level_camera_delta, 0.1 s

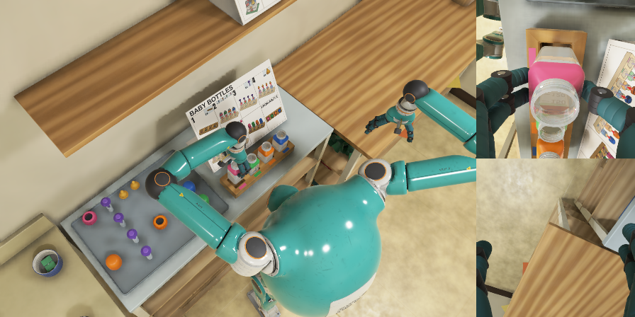R 554 1172 772, 0 100 0, -95 0 30, 126, tips 0 -75 146, 12 74 147, -12 74 147. L 12 1309 705, 1 100 -1, -68 2 73, 45, tips 0 31 145, 12 -31 146, -12 -31 146. Base. Camera 1453, 1 87 49, 100 -2 0

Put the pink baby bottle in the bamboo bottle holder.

R500500500 L500503500501500500485t500486496i500511498m500513497 B500500500
